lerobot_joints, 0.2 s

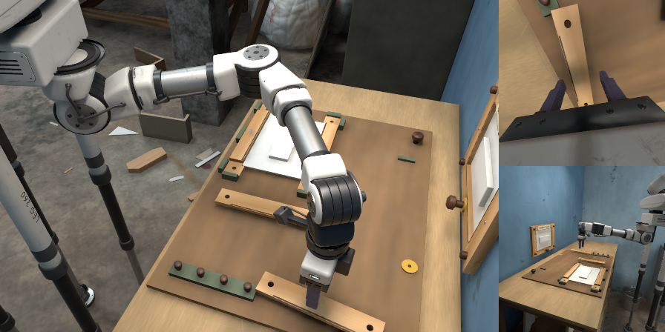R joints -16 97 92 90 83 88 126, 726 -268 926, 0 1 -100, 33 94 1, 64. Torso joints 635. Base. Camera 652 -685 1594, -8 73 -68, 100 9 -2
{"j1.pos": -16.4, "j2.pos": 97.2, "j3.pos": 92.2, "j4.pos": 90.4, "j5.pos": 82.8, "j6.pos": 88.2, "j7.pos": 125.8, "grip.pos": 59, "t1.pos": 634.7, "forward.pos": 0.0, "left.pos": 0.0, "turn_left.pos": 0.0}

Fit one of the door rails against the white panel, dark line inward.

{"j1.pos": -14.7, "j2.pos": 96.1, "j3.pos": 93.1, "j4.pos": 89.0, "j5.pos": 83.8, "j6.pos": 87.4, "j7.pos": 127.6, "grip.pos": 59, "t1.pos": 634.7, "forward.pos": 0.0, "left.pos": 0.1, "turn_left.pos": 0.0}
